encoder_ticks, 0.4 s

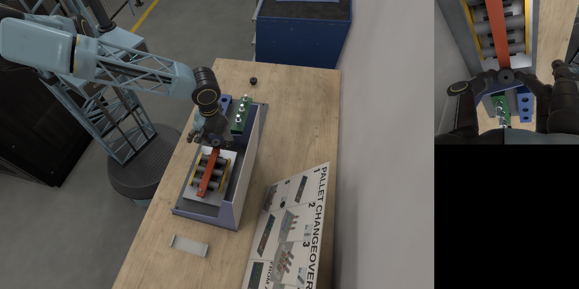R joints 39 57 61 109 119 -55 42, 689 44 107, 0 1 -100, -99 -16 0, 34, tips 0 -31 175, 30 99 175, 0 27 178, -30 99 175. Torso joints 558. Camera 1067 -304 849, -41 38 -83, 79 61 -11
2494,2691,2738,3284,3398,1418,2525,34,0,-31,175,30,99,175,0,27,178,-30,99,175,558

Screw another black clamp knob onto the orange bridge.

2470,2651,2755,3295,3425,1405,2583,52,0,-38,176,30,117,163,0,36,178,-30,117,164,558
